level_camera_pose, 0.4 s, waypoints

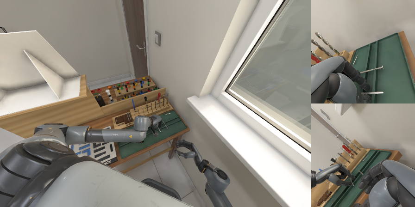R 126 608 209, -95 17 26, 29 16 94, 30, tips 17 23 123, 26 70 125, 6 70 124, -15 70 121. L 15 646 365, 7 100 4, -58 7 -81, 1, tips 16 -33 125, 24 -58 127, 6 -43 70, -13 -41 62. Base. Head 20 48. Camera 666, 0 74 67, 100 0 0
R531652302405517526529516594030t500500500i500500500m500500500r500500500 L504662341507600504442507419001t500500500i500500500m500500500r500500500 B500500500 E500500

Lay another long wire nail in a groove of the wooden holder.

R531652302405517526529516594031r500501500 L504661341507600504442507419003t501501499i500499498m500500504r500501503
